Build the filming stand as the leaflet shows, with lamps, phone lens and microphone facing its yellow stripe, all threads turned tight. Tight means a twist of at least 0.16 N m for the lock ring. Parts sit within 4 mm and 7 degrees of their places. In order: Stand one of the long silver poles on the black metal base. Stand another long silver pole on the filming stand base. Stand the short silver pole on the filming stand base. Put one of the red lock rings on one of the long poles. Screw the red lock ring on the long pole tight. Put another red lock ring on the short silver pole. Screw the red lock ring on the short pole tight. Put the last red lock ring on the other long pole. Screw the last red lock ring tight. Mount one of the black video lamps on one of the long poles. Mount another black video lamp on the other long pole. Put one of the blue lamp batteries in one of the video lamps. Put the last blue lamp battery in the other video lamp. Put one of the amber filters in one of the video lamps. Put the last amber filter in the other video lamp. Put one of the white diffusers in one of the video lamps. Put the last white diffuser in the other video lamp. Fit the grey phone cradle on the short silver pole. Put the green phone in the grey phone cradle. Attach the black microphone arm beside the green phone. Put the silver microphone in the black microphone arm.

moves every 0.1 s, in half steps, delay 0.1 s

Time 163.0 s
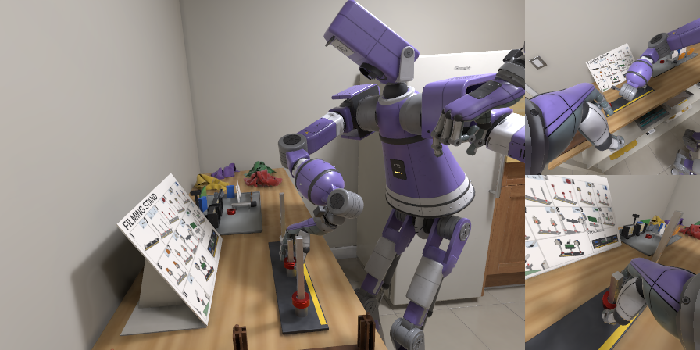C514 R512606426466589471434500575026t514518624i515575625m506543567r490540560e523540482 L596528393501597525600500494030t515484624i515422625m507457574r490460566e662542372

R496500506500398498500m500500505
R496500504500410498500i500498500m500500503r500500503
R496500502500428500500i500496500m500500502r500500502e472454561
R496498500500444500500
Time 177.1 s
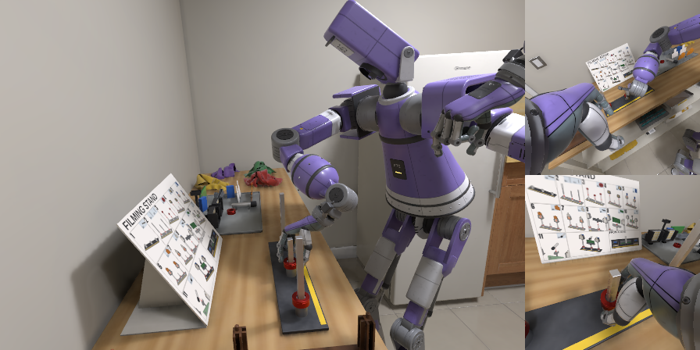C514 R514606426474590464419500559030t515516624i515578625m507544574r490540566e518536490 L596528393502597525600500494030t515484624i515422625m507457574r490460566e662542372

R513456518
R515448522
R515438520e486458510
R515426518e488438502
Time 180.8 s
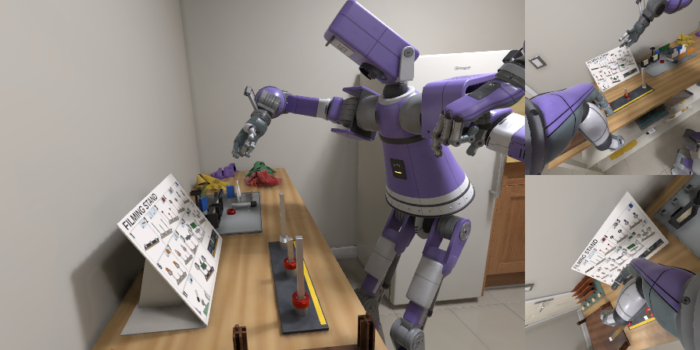C514 R488526445503517401436576511030t515516624i515578625m507544574r490540566e518500562 L596528393502597525600500494030t515484624i515422625m507457574r490460566e662542372

R586398431437474462500e495476478
R584390443439472458500e495476478
R583384457438470454500e497478476
R575382471440472452500e497474476 Le500500500
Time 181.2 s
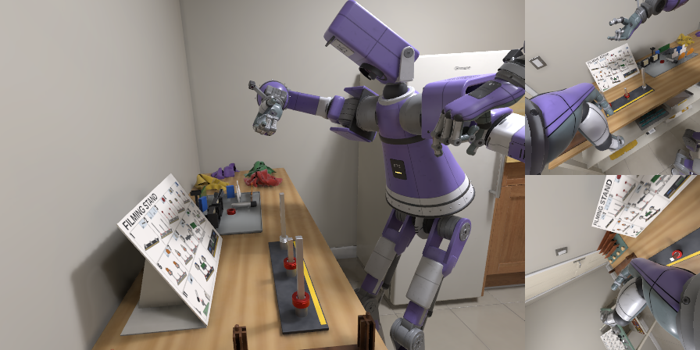C514 R506502430518469407462585464030t515516624i515578625m507544574r490540566e517495557 L596528393502597525600500494030t515484624i515422625m507457574r490460566e662542372

R570382486440470450500e497476474
R562386498444470452500e499474474
R552390510446468452500e501470474
R541400519450470454500e501474476
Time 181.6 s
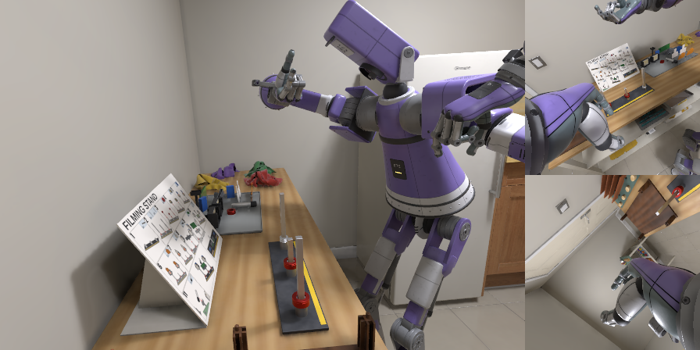C514 R520476427517428433501568427030t515516624i515578625m507544574r490540566e517489552 L596528393502597525600500494030t515484624i515422625m507457574r490460566e662542372

R529412525454472455500e501478476
R519422529457472459500e501480478
R513432532461474463500e503478480
R507444530465478469500e503480480
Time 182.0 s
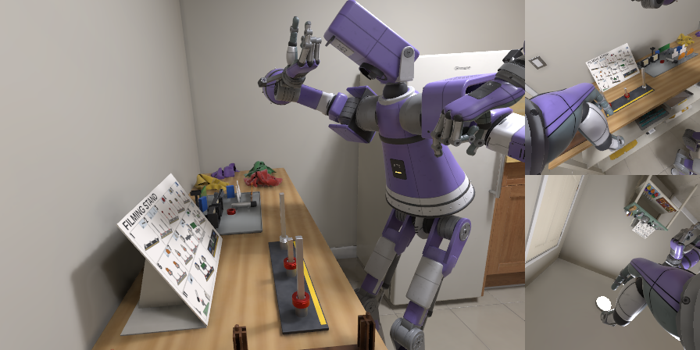C514 R526456433500407463535535413030t515516624i515578625m507544574r490540566e517484547 L596528393502597525600500494030t515484624i515422625m507457574r490460566e662542372

R503452530469482473500e502486486
R499466526475486479500e502490488
R499474522479488483500e502490490
R500484514486492488500e502492490
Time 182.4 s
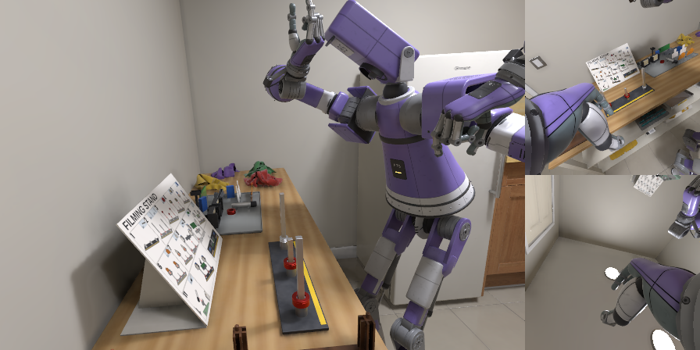C514 R527445440485403483552507415030t515516624i515578625m507544574r490540566e518480544 L596528393502597525600500494030t515484624i515422625m507457574r490460566e662542372

R500490508492496492500e500498492
Re500500498
hold
hold
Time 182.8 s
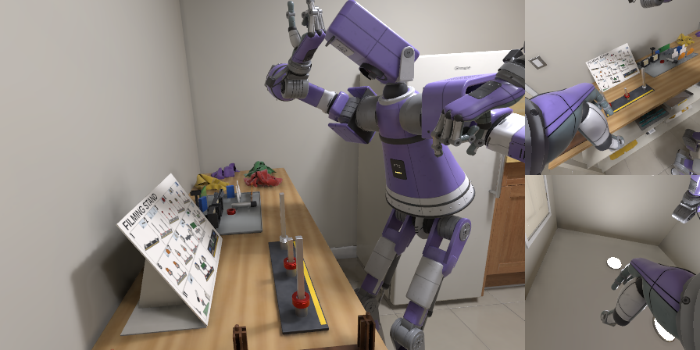C514 R526443443479403489555498417030t515516624i515578625m507544574r490540566e518479543 L596528393502597525600500494030t515484624i515422625m507457574r490460566e662542372

hold
R500500500500498500500
R504500498498496498500
R510500496496492496500
R518502493496486492500
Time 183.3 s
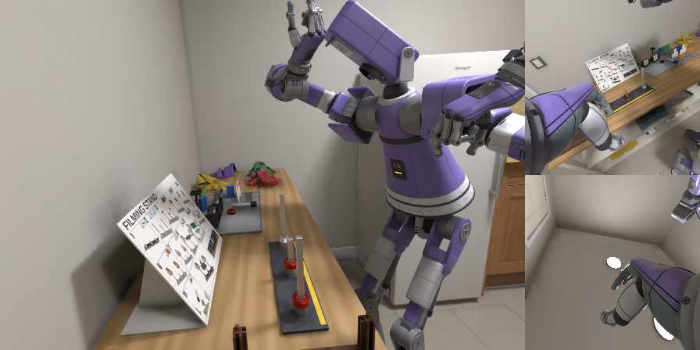C514 R527443443479403489556497417030t515516624i515578625m507544574r490540566e518480543 L596528393502597525600500494030t515484624i515422625m507457574r490460566e662542372

R524500491492478486500e483520473
R528498491487472480500e477530465
R530498493485468476500e477534457
R532498497483462473500e476542451
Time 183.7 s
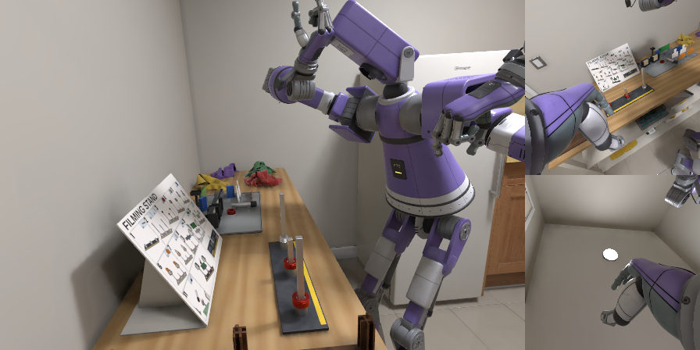C514 R531443441471405492567486427030t515516624i515578625m507544574r490540566e515483537 L596528393502597525600500494030t515484624i515422625m507457574r490460566e662542372

R528496503479458467500e476550447
R518496511473454461500e476562439
R509494520468452455500e480572435
R493494530464452451500e484584437
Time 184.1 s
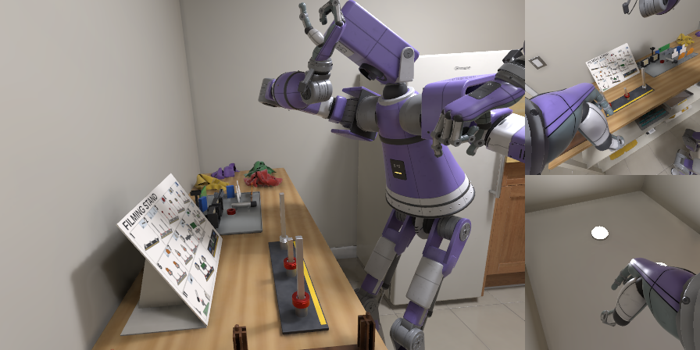C514 R536442442451413494578459454030t515516624i515578625m507544574r490540566e510494526 L596528393502597525600500494030t515484624i515422625m507457574r490460566e662542372

R475500539460452445500e490594436
R456508548456454441500e500602436
R436520554450456436500e508610436
R416538561446462432500e518614441
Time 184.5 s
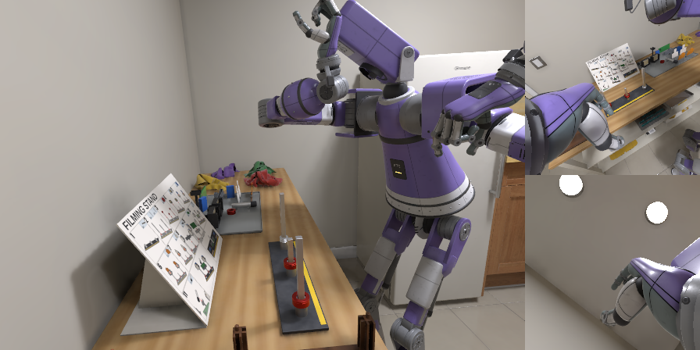C514 R530443450423437493563422497030t515516624i515578625m507544574r490540566e508513512 L596528393502597525600500494030t515484624i515422625m507457574r490460566e662542372

R402558565444468430500e530614447
R392580570442474428500e541618455
R390602572440480428500e549616460
R394624572440488428500e557608464
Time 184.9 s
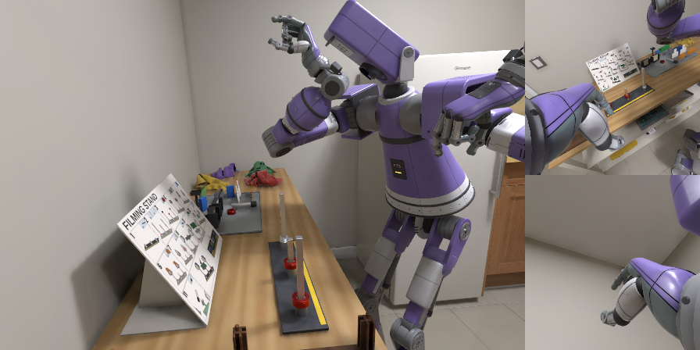C514 R509456463403479487514411543030t515516624i515578625m507544574r490540566e513537502 L596528393502597525600500494030t515484624i515422625m507457574r490460566e662542372

R402642571442496428500e565602470
R422652569448504432500e569590478
R438662568450510434500e571582484
R456660564456514439500e570572488
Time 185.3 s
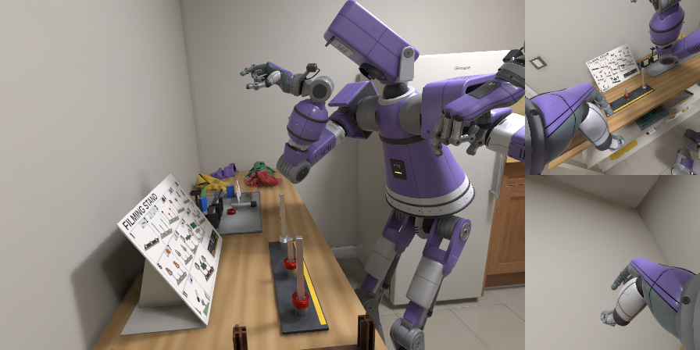C514 R489486478405523481471441575030t515516624i515578625m507544574r490540566e526559496 L596528393501597525600500494030t515484624i515422625m507457574r490460566e662542372

R474648559462518447500e566560490
R490636552468520453500
R500622546473518459500
R507602540479516465500
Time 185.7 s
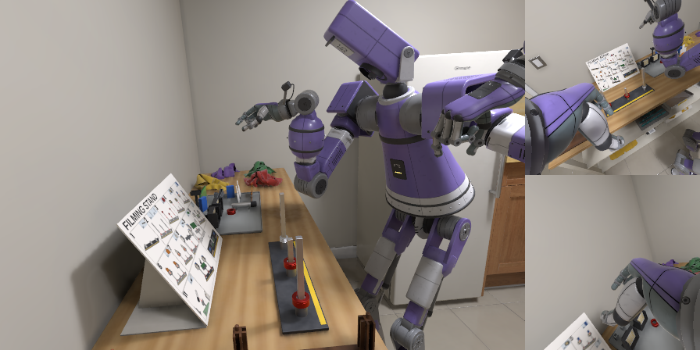C514 R483520491418553479464480591030t515516624i515578625m507544574r490540566e541573495 L596528393502597525600500494030t515484624i515422625m507457574r490460566e662542372

R509580532485514472500
R509558522489512480500
R506534512494508488500
hold
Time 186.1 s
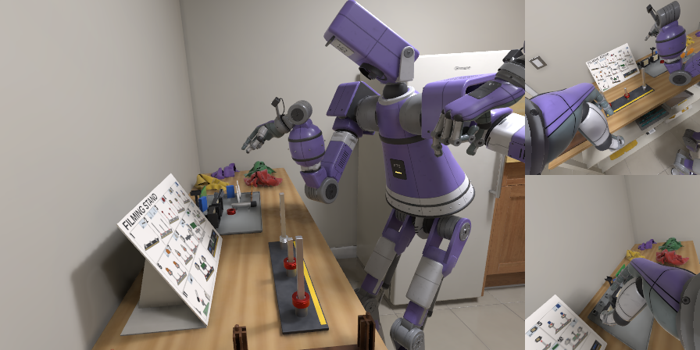C514 R485538498428566479471499596030t515516624i515578625m507544574r490540566e549578495 L596528393502597525600500494030t515484624i515422625m507457574r490460566e662542372

R500502502500500498500
hold
hold
R492518514500508498500e499508520
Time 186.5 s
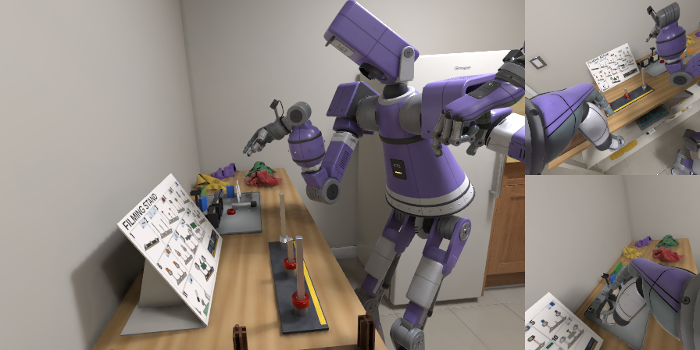C514 R485540498429567479472501596030t515516624i515578625m507544574r490540566e550579495 L596528393502597525600500494030t515484624i515422625m507457574r490460566e662542372

R483542531500518496500e501518542
R474566549500528494500e508524554
R466580561498534492500e518524547
R464586565498536492500e521520535
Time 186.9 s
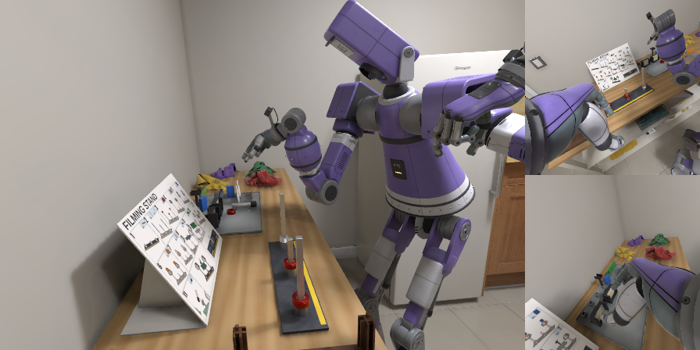C514 R482548505429569487484502599030t515516624i515578625m507544574r490540566e551582502 L596528393502597525600500494030t515484624i515422625m507457574r490460566e662542372

R464586565500536492500e519516525
R464588567500538492500e511510520
R464586565500536492500e501504516
R462590567500538492500e492500512
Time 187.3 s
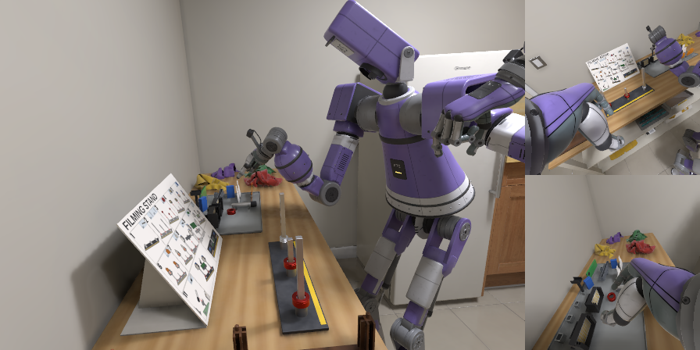C514 R474567519432573505511503599030t515516624i515578625m507544574r490540566e554585508 L596528393501597525600500494030t515484624i515422625m507457574r490460566e662542372

R462586565500536492500e484494509
R462586563498536492500e474488511
R462586563498536492500e463484521
R462586565500536492500e453480522
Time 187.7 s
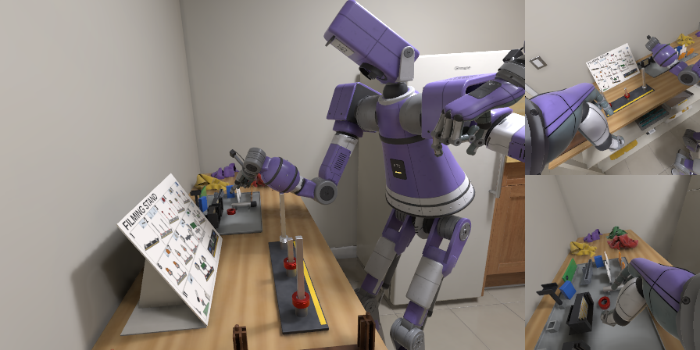C514 R467586534441577522538502593030t515516624i515578625m507544574r490540566e551584511 L596528393501597525600500494030t515484624i515422625m507457574r490460566e662542372

R462586565500536492500
R472572547498526494500
R483556529498516498500
R494532512
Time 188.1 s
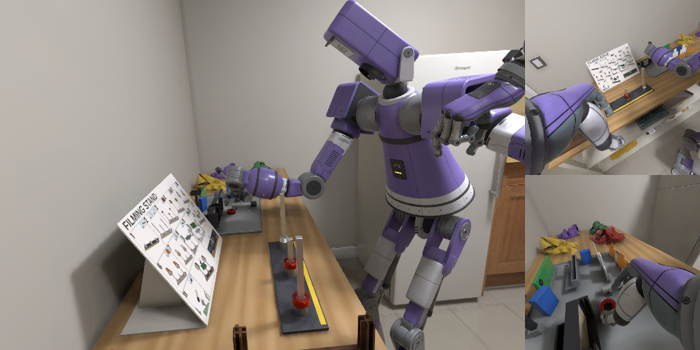C514 R460604548452581535559500581030t515516624i515578625m507544574r490540566e541579514 L596528393501597525600500494030t515484624i515422625m507457574r490460566e662542372

R498510502
hold
R500500500500500498500
hold
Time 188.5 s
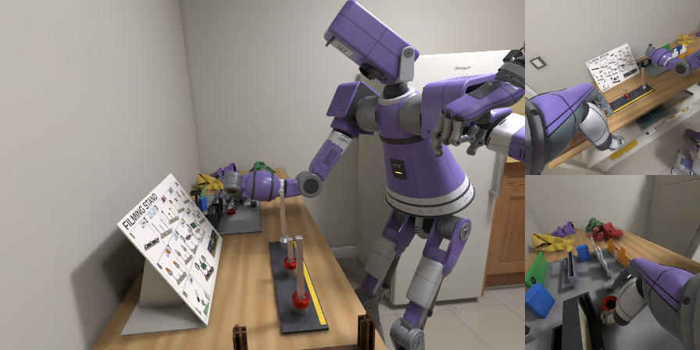C514 R459608549453581536562500579030t515516624i515578625m507544574r490540566e540578514 L596528393502597525600500494030t515484624i515422625m507457574r490460566e662542372

hold
hold
Re502498488
Re503496476
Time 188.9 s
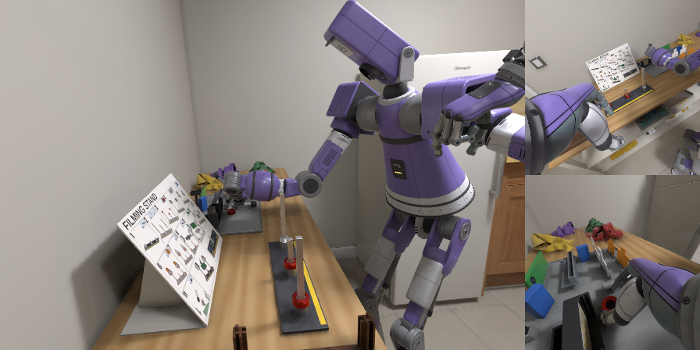C514 R459608549454581536562500579030t515516624i515578625m507544574r490540566e540578514 L596528393502597525600500494030t515484624i515422625m507457574r490460566e662542372

Re501496474
hold
hold
hold
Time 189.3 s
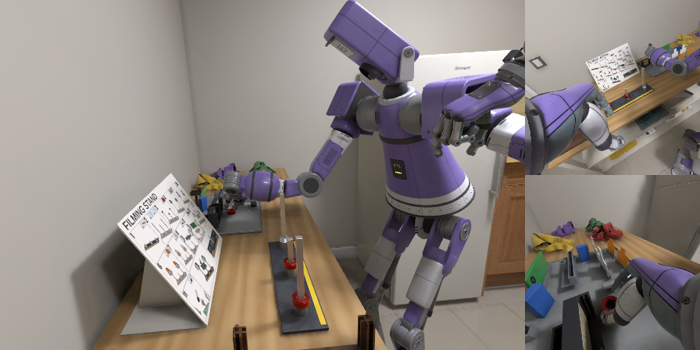C514 R459608549454581536562500579030t515516624i515578625m507544574r490540566e540578510 L596528393502597525600500494030t515484624i515422625m507457574r490460566e662542372

R498512500
R498524498500500502500
R498530498
R500528500
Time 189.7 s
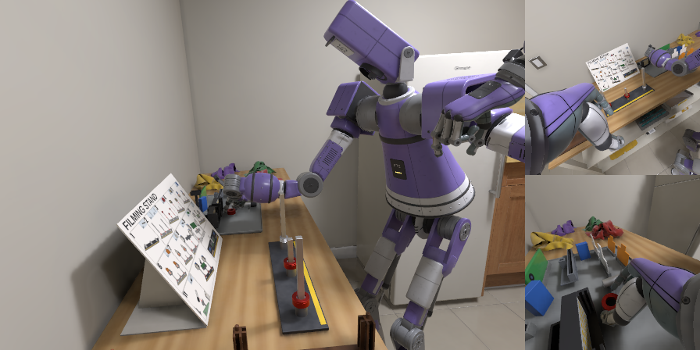C514 R459611549453581536562500579030t515516624i515578625m507544574r490540566e540578510 L596528393502597525600500494030t515484624i515422625m507457574r490460566e662542372

R500516500
R500506500
hold
Rt500502501i500497500
Rt500504501i500495500
hold
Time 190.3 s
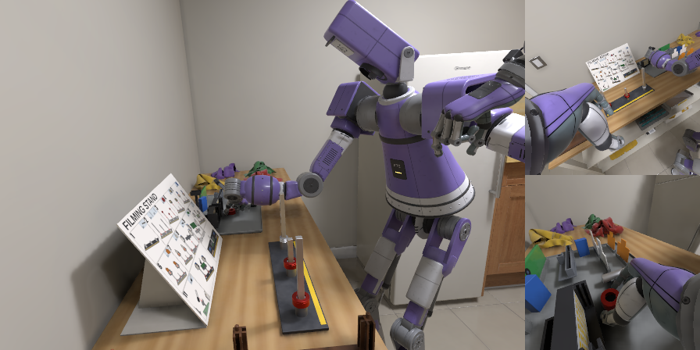C514 R458614549453581536562500579029t515516624i515578625m507544574r490540566e540578511 L596528393502597525600500494030t515484624i515422625m507457574r490460566e662542372

Rt500505500i500495500
Rt500505500i500495500
Rt499505500i499495500
Rt499505499i500495499
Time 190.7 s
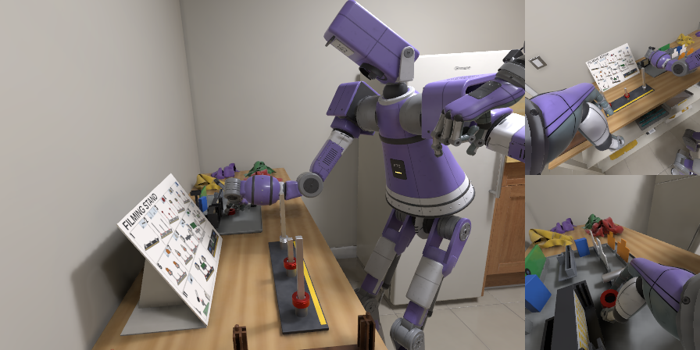C514 R458614549453581536562501579022t516520625i515572626m507544574r490540566e540578511 L596528393502597525600500494030t515484624i515422625m507457574r490460566e662542372

Rt501516496i502484496m500500498r500500498
R500500500t502526492i504475492m500500497r500500497
R500496500t501522494i503479494m500500497
R500490500t500513497i501487497m500500497r500500497
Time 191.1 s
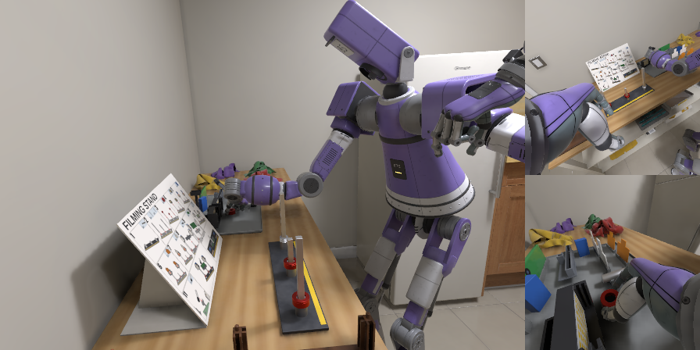C514 R459614549453581536562500579019t516523624i516571625m507544571r490540564e540578511 L596528393502597525600500494030t515484624i515422625m507457574r490460566e662542372

R500484500t500509498i500489497m500500497r500500497
R500480500m500500497
Rt501510498i501490498m500500497r500500497
R500496500t501512498i502489498m500500497
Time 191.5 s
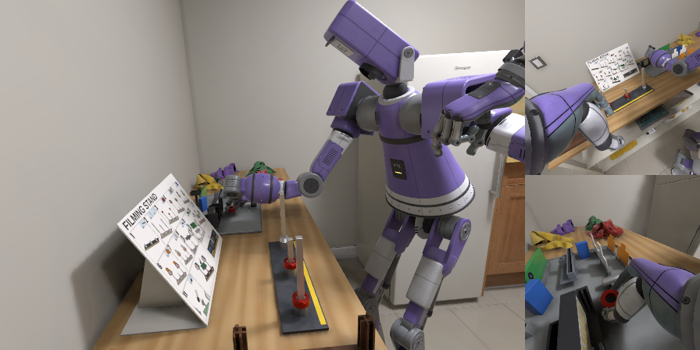C514 R459611549453581536562500579020t515522624i515570625m507544568r490540560e540578510 L596528393502597525600500494030t515484624i515422625m507457574r490460566e662542372

Rm500500497r500501497
Ri502488497m500500497
R502498498500496500500m500501498r500501498
R510488486500482500500m500501498r500501499
